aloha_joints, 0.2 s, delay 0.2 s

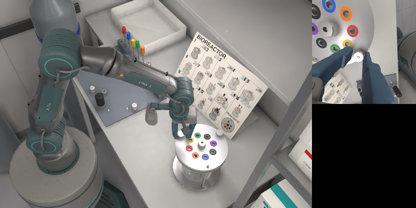R joints 53 15 109 0 56 -87, 316 -384 206, 0 0 -100, -55 83 0, 31. Torso joints 174. Base. Camera -248 -668 1223, 50 34 -80, 56 -83 0
[0.932, 0.260, 1.902, 0.003, 0.977, -1.518, 0.35, 0.174, 0.000, 0.000, 0.000]

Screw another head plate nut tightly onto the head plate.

[0.958, 0.276, 1.879, 0.003, 0.989, -2.488, 0.35, 0.174, 0.000, 0.000, 0.000]
